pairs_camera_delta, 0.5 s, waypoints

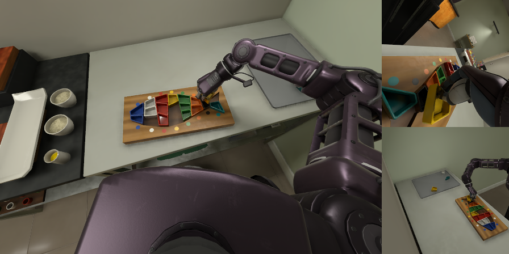R 49 -120 511, -20 20 96, -81 51 -28, 0, tips 12 33 104, 20 43 106, 6 45 105, -8 35 47, -18 35 43. Base. Camera 502, 0 -41 -91

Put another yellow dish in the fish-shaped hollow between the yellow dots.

position x=-65 y=+25 z=-9 rotation rx=-0.2 ry=-9.5 rz=-20.7 thumb thumb_x=+3 thumb_y=+15 thumb_z=-6 index index_x=-2 index_y=-7 index_z=-3 middle middle_x=-1 middle_y=-7 middle_z=-4 ring ring_x=+0 ring_y=+1 ring_z=-1 little little_x=+1 little_y=-1 little_z=+1 | base forward=+0 left=+0 turn_left=+0.0
